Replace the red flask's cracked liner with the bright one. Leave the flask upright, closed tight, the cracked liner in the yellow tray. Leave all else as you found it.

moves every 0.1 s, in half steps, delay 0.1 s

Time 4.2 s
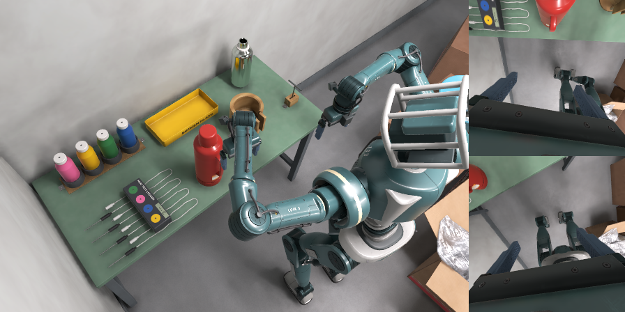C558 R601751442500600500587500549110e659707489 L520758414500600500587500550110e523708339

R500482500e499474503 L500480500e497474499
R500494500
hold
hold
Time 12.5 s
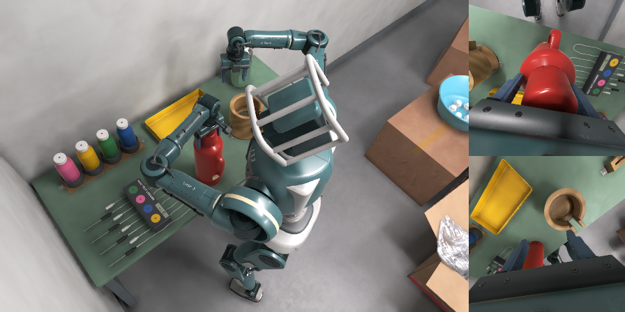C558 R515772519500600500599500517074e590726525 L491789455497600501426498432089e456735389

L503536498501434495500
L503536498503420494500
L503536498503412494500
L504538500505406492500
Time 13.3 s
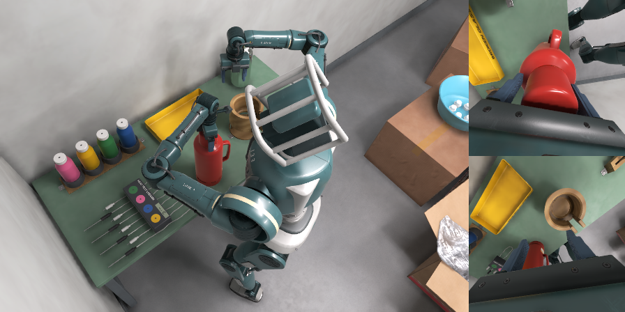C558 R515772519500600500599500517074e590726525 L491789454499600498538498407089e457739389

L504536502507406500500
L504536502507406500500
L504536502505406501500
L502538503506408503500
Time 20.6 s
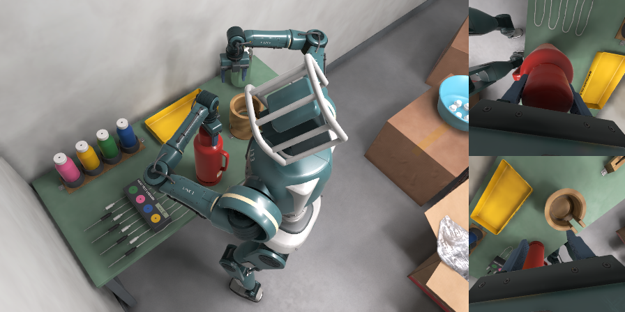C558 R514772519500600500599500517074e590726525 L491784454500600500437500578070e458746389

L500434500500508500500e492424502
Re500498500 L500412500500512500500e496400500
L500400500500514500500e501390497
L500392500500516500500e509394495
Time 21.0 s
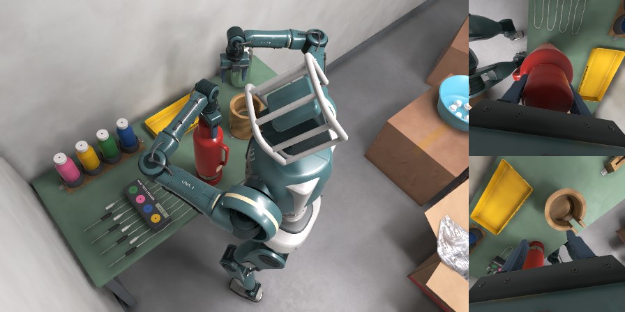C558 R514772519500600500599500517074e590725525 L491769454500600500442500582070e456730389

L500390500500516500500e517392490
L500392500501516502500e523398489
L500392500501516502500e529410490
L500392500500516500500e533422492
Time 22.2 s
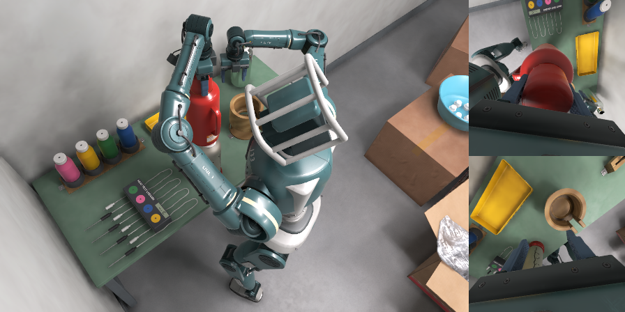C558 R514772519500600500599500517074e590726525 L487710453500600500471500596070e474681383

hold
hold
hold
R494500482 L492500491500506500500
R487502461 L483500480500512500500e490492476
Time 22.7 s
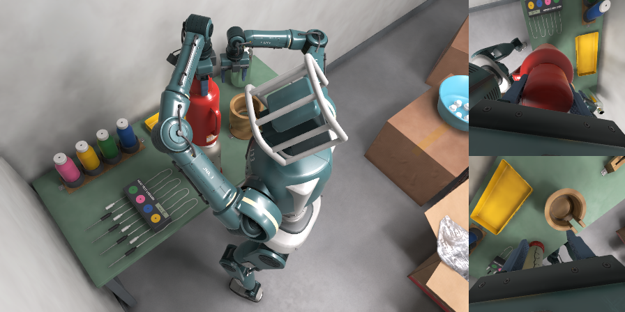C558 R514772519500600500599500517074e590726525 L487710453500600500471500596070e474681383

R475502434 L469498460500522500500e484488456
R468504410 L459496443500530500500e471498443
R465506400 L452498433500534500500e469502435
R462506400 L448500431499536498500e473500430
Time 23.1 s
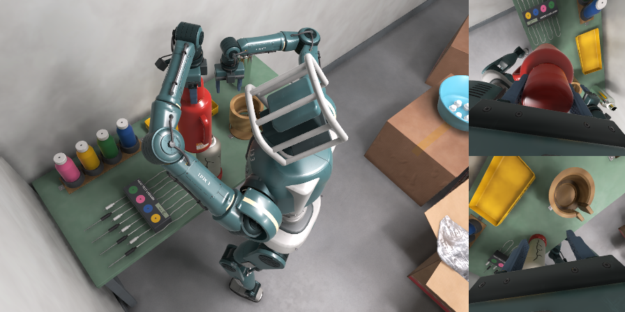C558 R509773502500600500599500517074e582725526 L480709443500600501490499599070e469680374

R462504400499500498500 L449498433497536499500e482496430
R464504398 L451496432498536501500e484500430
R466504399500500500500 L450498430500538500500e481508432
R465504400 L450498430499538498500e488506433
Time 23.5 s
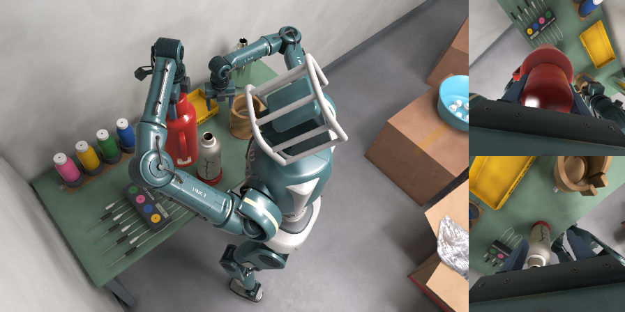C558 R501774480501600500599499517074e564723524 L468710427500600501518499598070e464680358

R463506401 L452498433499536498500e495502436
R465506405 L456498440500532500500e501500442
R473504426 L467498456500524500500e502502460
R483502452 L479498473498516501500
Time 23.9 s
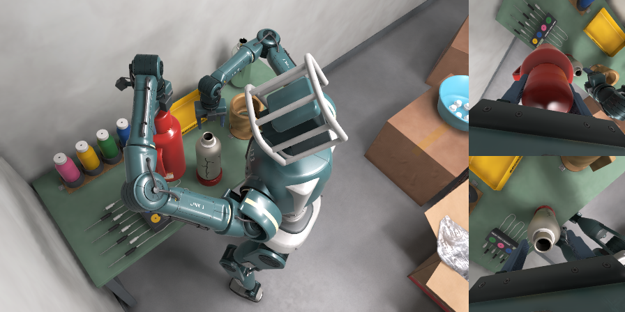C558 R493775458501600500599499517074e544721517 L458710413501600501542499591070e463681344

R492500479 L491498489
hold
hold
hold
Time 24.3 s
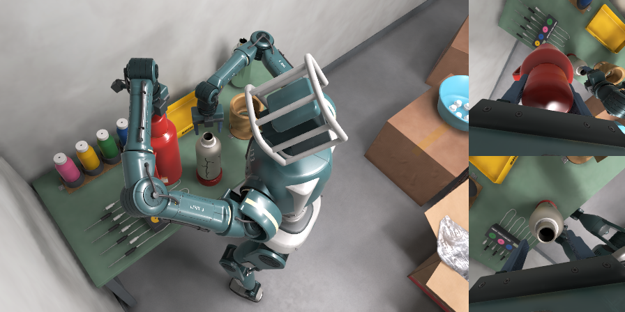C558 R491776454500600500599500517074e538721514 L456710411500600500547500588070e462682341

R499514498500500500496
R498530497
R501542497
R502548499
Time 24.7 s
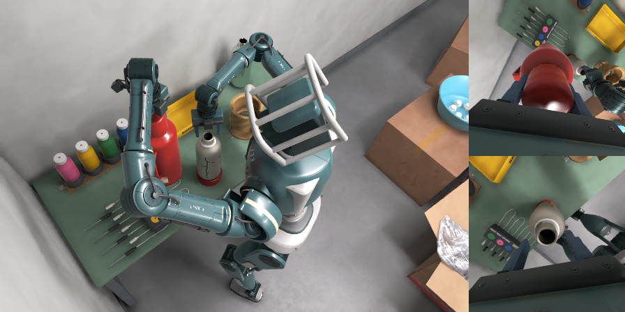C558 R491780454500600500599500517070e537722513 L456710411500600500547500588070e462682341

R500542500
R500530500
R500514500
hold
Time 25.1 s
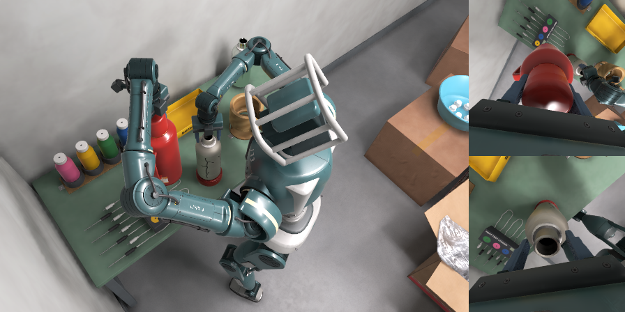C558 R491788454500600500599500517070e537727514 L456710411500600500547500588070e462682341

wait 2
R500500500500500500460
R500500500500500500460
R500500500500500500460
R500500500500500500460
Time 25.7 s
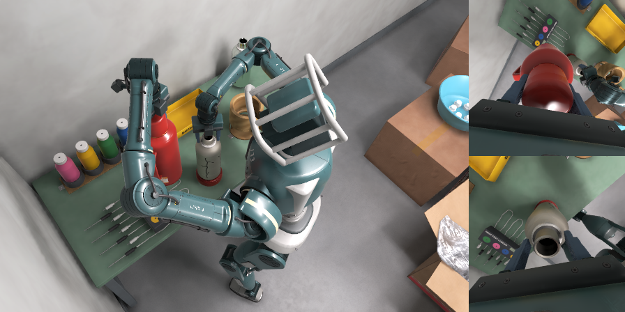C558 R491788454500600500599500517061e537727514 L456710411500600500547500588070e462682341

R500500500500500500460
R500500500500500500460
R500498500500500500490
R500484500500500500490
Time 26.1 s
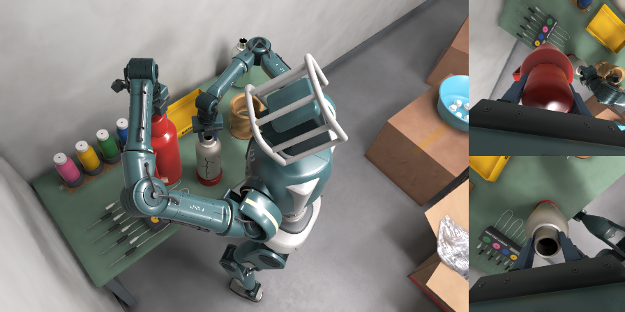C558 R491788454500600500599500517045e537727514 L456710411500600500547500588070e462682341

R499466503501502502490
R489448516499510503500
R477442532499522505500
R459448557499532505500
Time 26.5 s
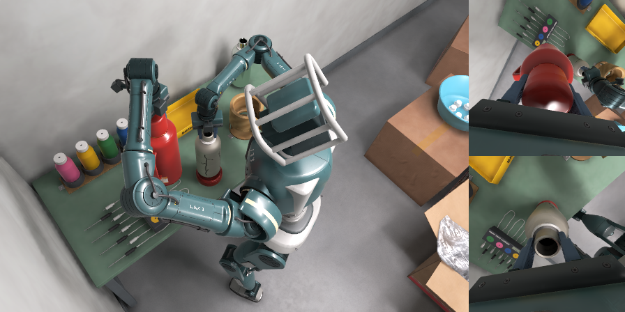C558 R490782455500600500599500514045e538724514 L456710411500600500547500588070e462682341

R447462575497536506500
R440472584498536508500
R440478587500534507500
R438482588500534507500
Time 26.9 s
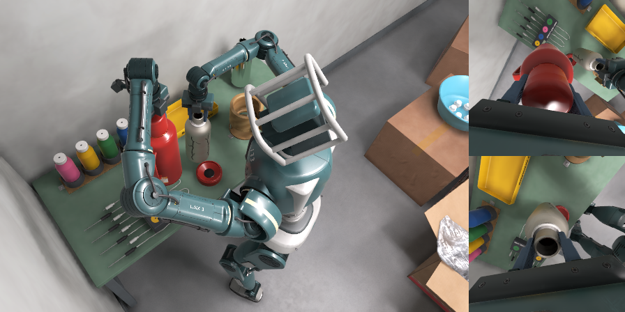C558 R479773470495600498599505488045e543722516 L456710411500600500547500588070e462682341

R438484588500534507500
R438488588500534507500
R438490588500534507500e485492490
R439496585498536508500
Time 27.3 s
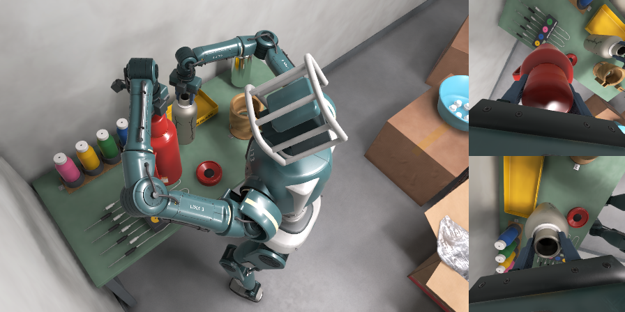C558 R465770490490600499592509462045e542722516 L456710411500600500547500588070e462682341

R441502581498536508500
R448516573500536507500
R456526559500534507500
R471532538499526505500
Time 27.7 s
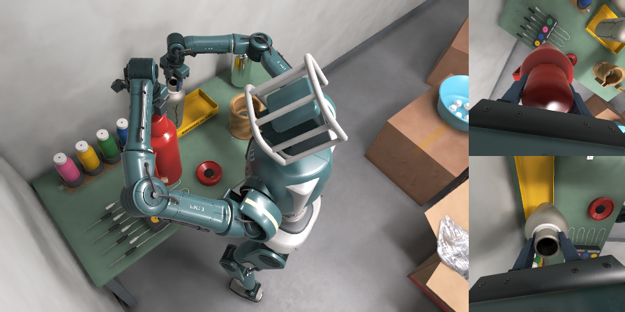C558 R453772508485599501578512438045e536723513 L456710411500600500547500588070e462682341

R485530518500518504500
R495516503
R499502498
hold
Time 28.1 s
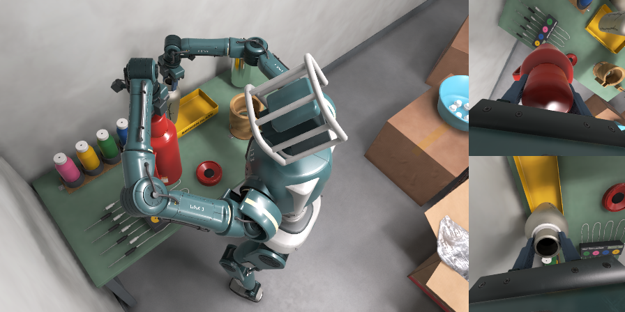C558 R449778514483598503567514427045e534726511 L456710411500600500547500588070e462682341

hold
R505514501499500503500
R510532506498500504500
R515550510498500504500
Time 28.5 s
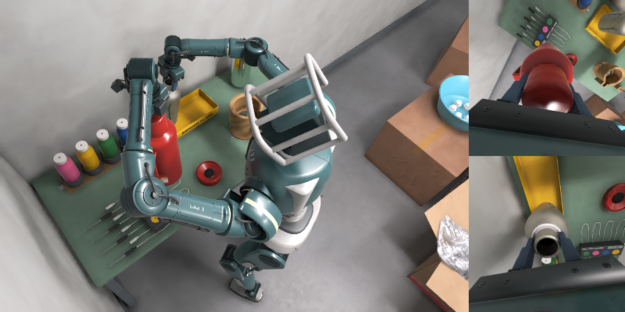C558 R449779514482598503567514428045e534727512 L456710411500600500547500588070e462682341

R521558516499500505500
R538556524497500506500
R553542539494498510500
R564532550495498515500
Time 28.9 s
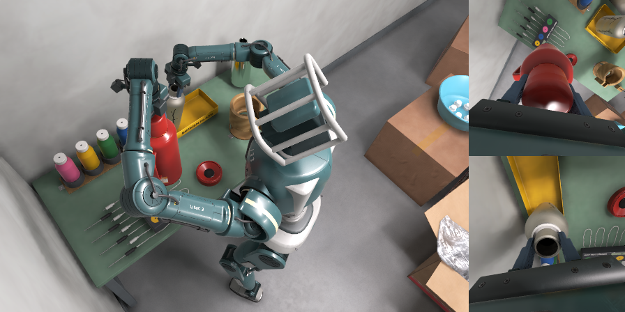C558 R454792517478598501567515427045e541733516 L456710411500600500547500588070e462682341

R570538556496498514500
R570550561497498511500
R567558563499498510500
R566560561499498510500
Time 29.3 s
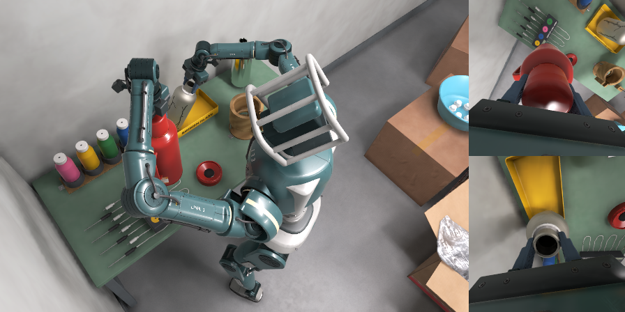C558 R468798529468595496566520428045e561737523 L457709411500600500547500588070e462682341

R563560560501498509500
R555570558501498506500
R546580554501498506500
R526590545503498505500
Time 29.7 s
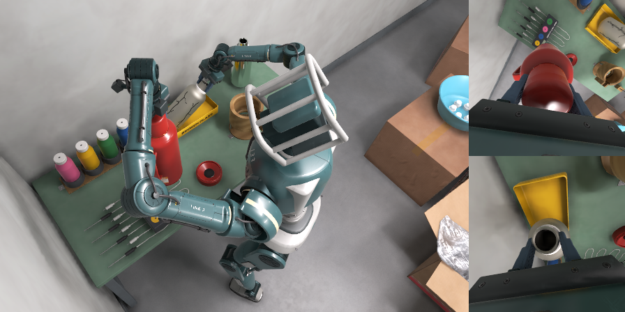C558 R481811543459591496565526428045e574742525 L456709411500600500547500588070e462682341

R510594536505498504500
R495594526506498503500e464542486
R486586520506500503500e458544483
R483568510505500504490e456540484
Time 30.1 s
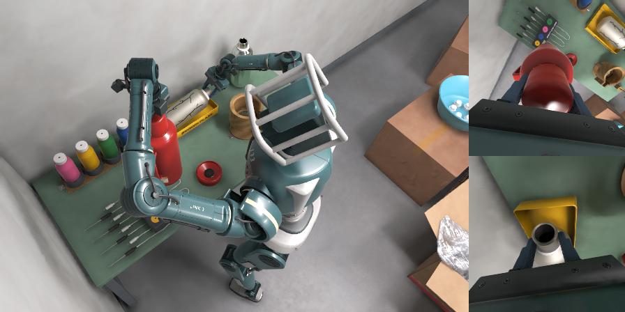C558 R485831551455589498564530430044e572751523 L456710411500600500547500588070e462682341

R482546506504498502490
R484532505503498501490
R488526503503500501500
R494514501
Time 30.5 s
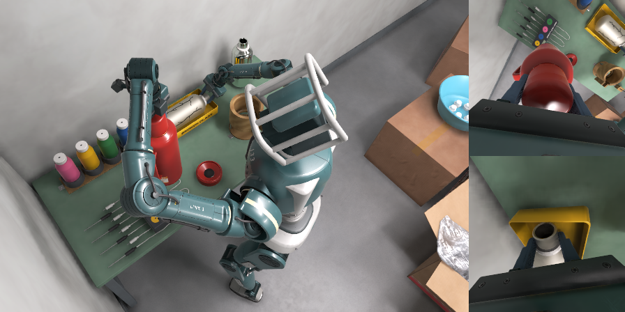C558 R481843553453588499564534431043e564759519 L456710411500600500547500588070e462682341

hold
hold
hold
R500500500500500500500
hold
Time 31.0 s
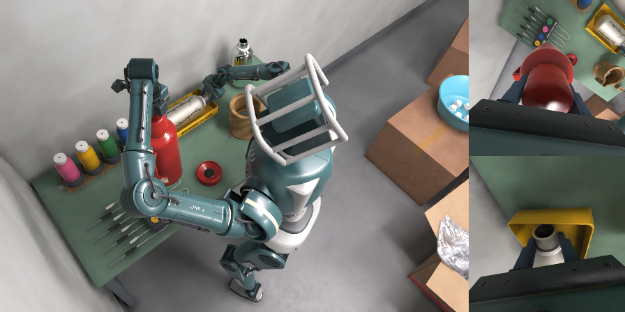C558 R480844553453588500564534431043e563760518 L456710411500600500547500588070e462682341

hold
hold
R500498500
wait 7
R500500500500500500519
hold
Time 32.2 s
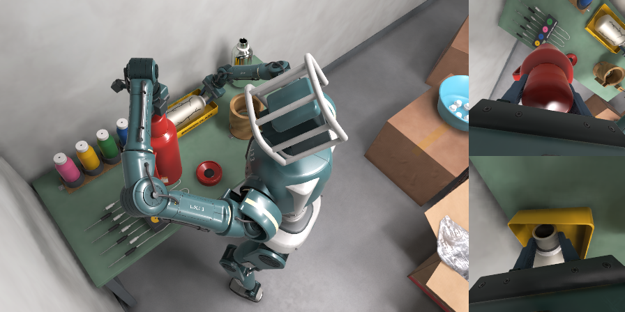C558 R480844553453588500564534431043e563759518 L456710411500600500547500588070e462682341

hold
hold
R502498499
R507490500
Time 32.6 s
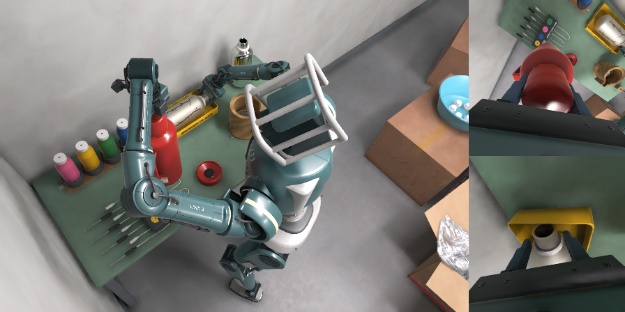C558 R480844553453588500564534431062e563759518 L456710411500600500547500588070e462682341

R512476500
R516454500503498498500
R519434501506494494500
R517414502510486489500
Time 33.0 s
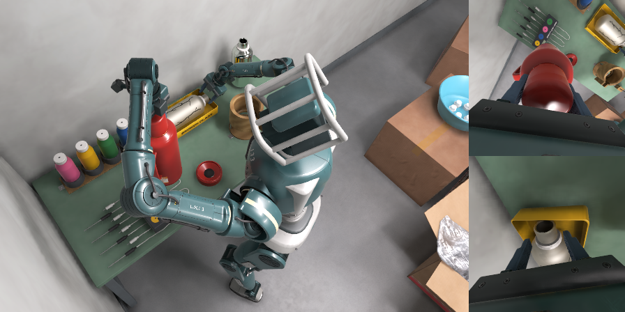C558 R482838553453588501564535432062e567755521 L456710411500600500547500588070e462682341

R514404501516478484500
R516398507519474482500
R523400515521474481500
R531404521522472478500
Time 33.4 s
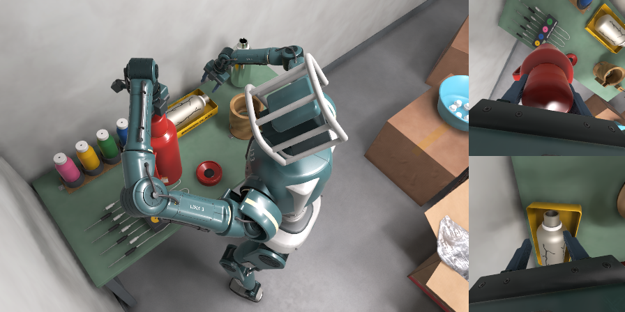C558 R486818554462592505577534446062e574743525 L456710411500600500547500588070e462682341

R539406531522470478500
R547412540524470477500
R556422548524470477500
R563434556525470479500
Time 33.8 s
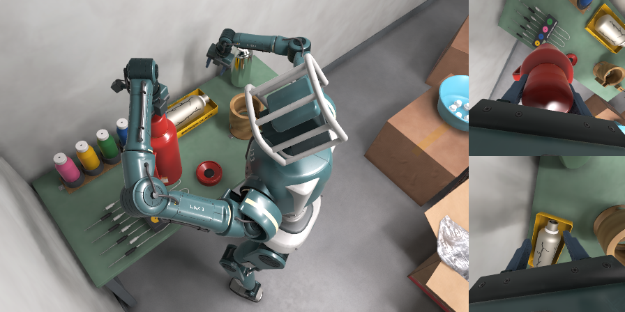C558 R495797561476596515591528470062e578734526 L456710411500600500547500588070e462682341

R570444563523472480500
R573454569523472480500
R575462572521474481500e530484496
R576470574521476481500e529484494
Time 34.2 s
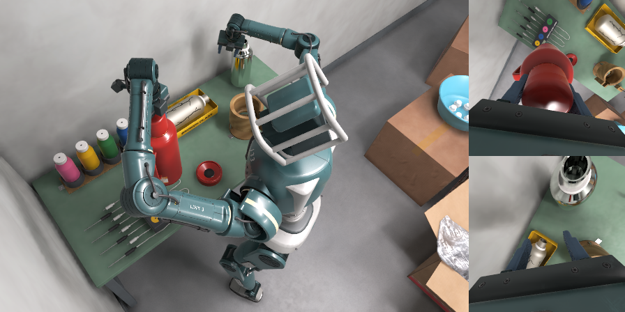C558 R509784575486595528599516496062e585730526 L456710411500600500547500588070e462682341

R574476570519476482500
R560482555515482486500
R540488537511488491500
R518494519
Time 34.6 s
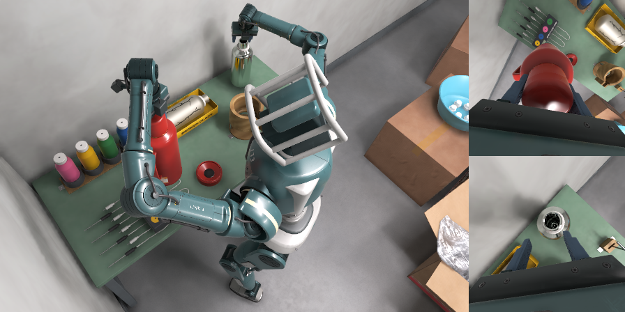C558 R525778589492591540599502514062e592728525 L456710411500600500547500588070e462682341

R504498507
hold
hold
R500518507499500498508
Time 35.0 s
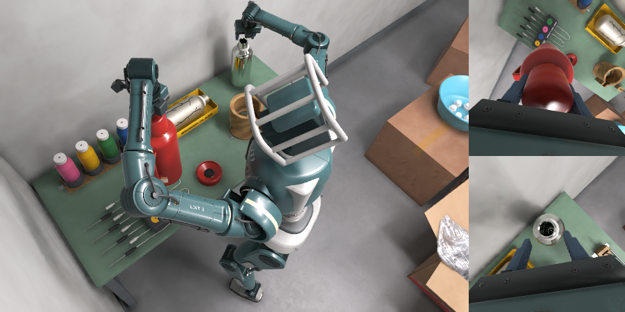C558 R527777592493591542599500516062e592728525 L456710411500600500547500588070e462682341

R498536517
R496554525500498500500
R496560528
R497550523
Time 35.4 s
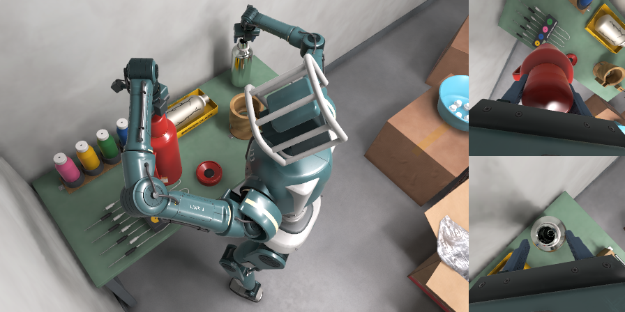C558 R527786596493591541599499517070e589730525 L456710411500600500547500588070e462682341

R499532514
R500516507
hold
hold
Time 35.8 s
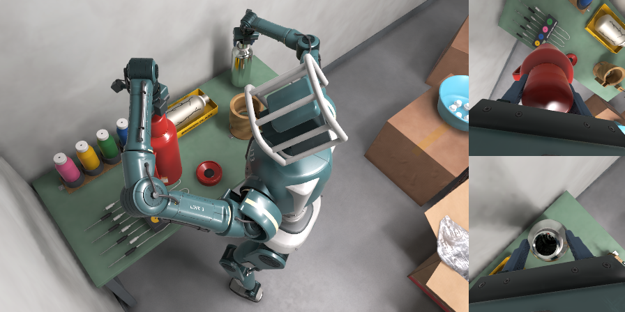C558 R526793599493591541598500517070e585732526 L456710411500600500547500588070e462682341

hold
R500498500500500500460
R500500500500500500460
R500500500500500500460
R500500500500500500460
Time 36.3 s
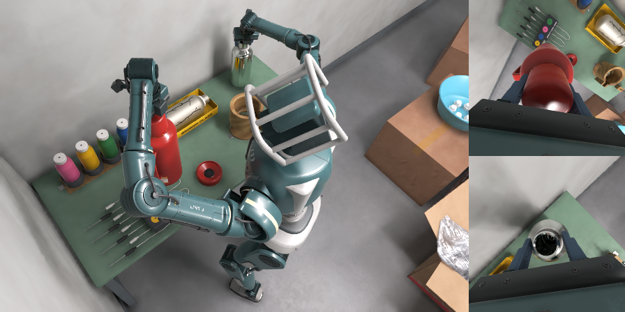C558 R526792599493591541598500517052e585732526 L456710411500600500547500588070e462682341

R500500500500500500460
R500500500500500500490
R500490500500500500490
R500472500500500500490
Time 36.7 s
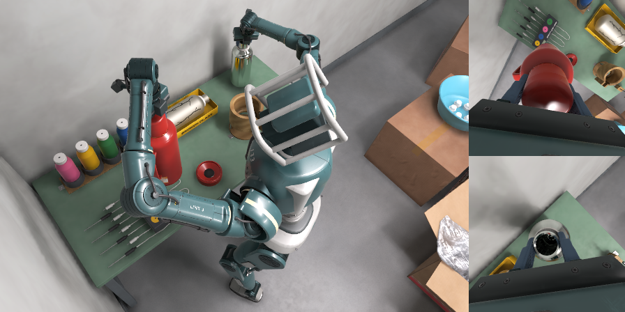C558 R526792599493591541598500517043e585732526 L456710411500600500547500588070e462682341

R500440500
R498408497
R496390493
R493388488
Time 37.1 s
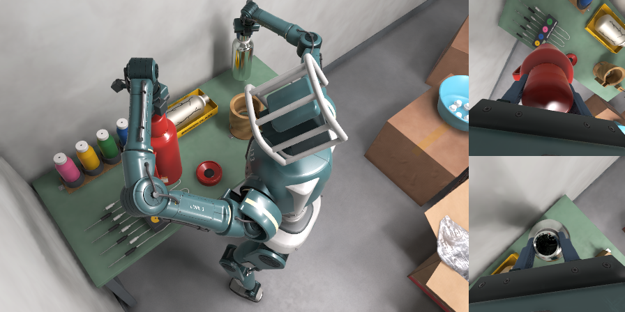C558 R526778599494591541598499517043e586729526 L456710411500600500547500588070e462682341

R486394476
R477402458
R469416439
R461434426
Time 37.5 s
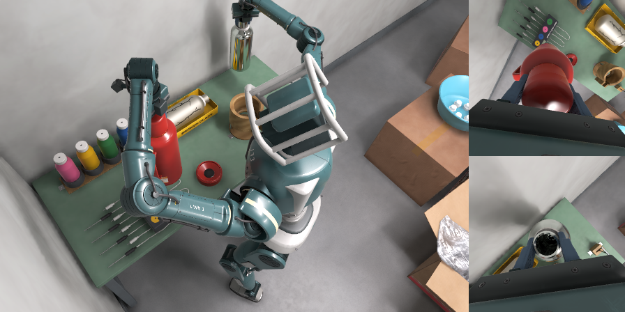C558 R523755592494591541599499517043e586723525 L456710411500600500547500588070e462682341

R454458413e501482497
R450478407
R449494402
R449508402
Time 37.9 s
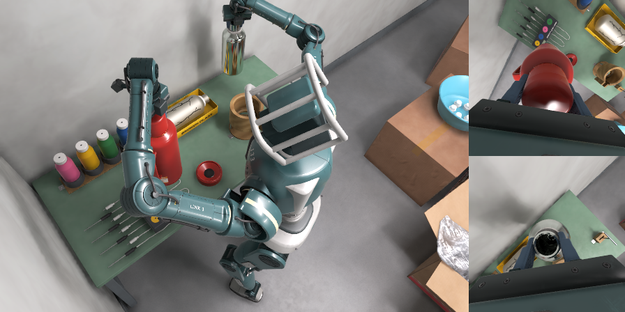C558 R513748572493591542599500517043e585720525 L456710411500600500547500588070e462682341

R451514401
R453516400
R457516400
R461516398
